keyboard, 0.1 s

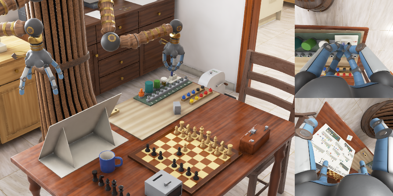R -509 953 1827, 0 100 0, 70 0 72, 195, tips 0 -110 179, 109 0 179, 0 109 179, -109 0 179. L 151 1181 2461, -5 100 3, -4 -3 100, 7, tips 0 13 178, 14 1 179, 0 -14 178, -12 0 179. Base. Camera 2042, 0 49 87, 100 1 0

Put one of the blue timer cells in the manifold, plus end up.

L> f2 x7
